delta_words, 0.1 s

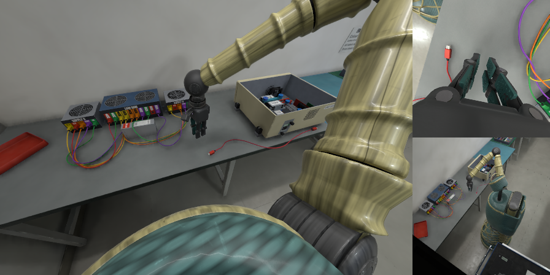R -35 445 460, -1 100 0, -57 -1 82, 18. Base. Head -27 46. Camera 525, 0 72 69, 100 0 0

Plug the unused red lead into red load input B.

R right 44 down 12 near 23 ccw 2 B500500500 E501500
